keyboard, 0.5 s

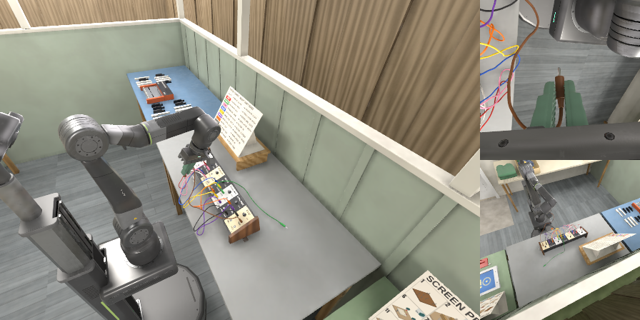R -204 664 699, -45 89 -5, -63 -36 -68, 10. Base. Camera 1012, 2 65 76, 100 -2 0

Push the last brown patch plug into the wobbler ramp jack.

> a6 f74 w112 i14 q30 j4 x9
